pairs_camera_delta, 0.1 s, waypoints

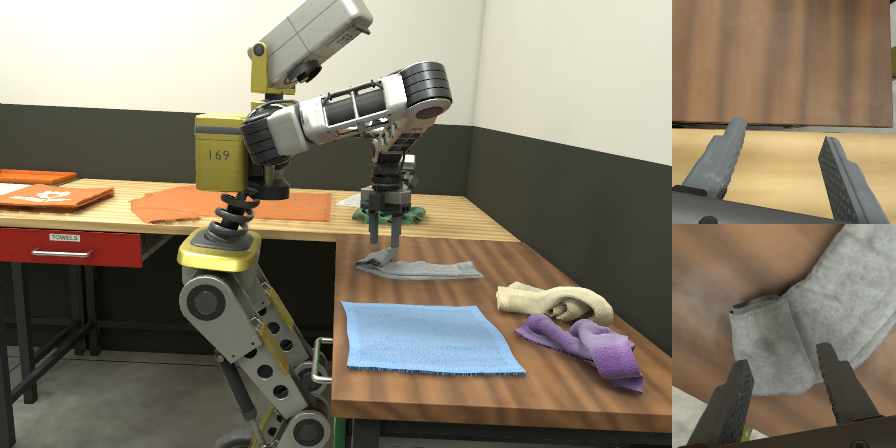R 113 39 1270, -1 98 19, 77 13 -63, 48. L 165 -85 1586, -12 96 -25, -98 -8 17, 55. Base. Camera 1184, 5 -97 -22

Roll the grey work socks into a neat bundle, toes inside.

R: position x=-2 y=-4 z=+2 rotation rx=-0.3 ry=+0.1 rz=-0.4 | L: position x=+0 y=+0 z=+0 rotation rx=+0.3 ry=-0.5 rz=-0.2 | base forward=+0 left=+0 turn_left=+0.0
